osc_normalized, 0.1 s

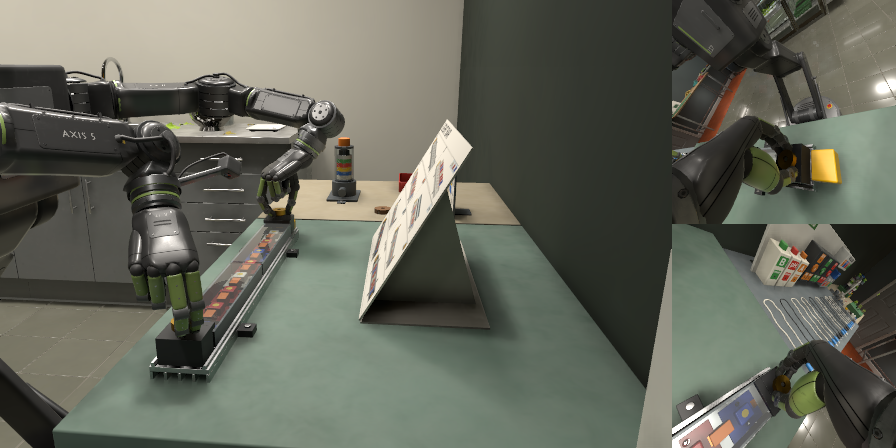R 483 -288 71, 2 0 -100, 48 -88 1, 20, tips 14 29 124, 24 63 125, 7 66 125, -10 43 56, -22 41 51. L 480 260 69, -1 -2 -100, 88 48 -2, 22, tips 16 -28 124, 24 -65 125, 6 -65 125, -10 -43 56, -22 -41 51. Base. Camera 743 -874 368, -12 95 -28, 99 12 0

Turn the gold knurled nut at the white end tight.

[0.000, 0.000, 0.000, 0.000, 0.000, 0.000, 0.89, 0.008, -0.005, -0.001, 0.000, 0.000, 0.000, 0.000, 0.000, 0.000, 0.000, 0.000, 0.000, 0.000, 0.000, 0.000, 0.000, 0.000, 0.000, 0.000, 0.000, 0.000, 0.87, -0.009, 0.003, 0.002, 0.000, 0.000, 0.000, -0.002, 0.006, -0.003, 0.000, 0.000, 0.000, 0.000, 0.000, 0.000, 0.000, 0.000, 0.000]
